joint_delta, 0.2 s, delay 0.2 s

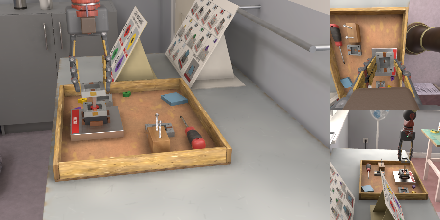R joints -17 19 36 102 -2 23 99, 494 140 147, 1 -1 -100, -99 -17 -1, 55. Torso joints 352. Base. Camera 616 -842 494, 5 92 -40, 100 -5 0

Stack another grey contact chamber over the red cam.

R451516494480517514554492 B500500500
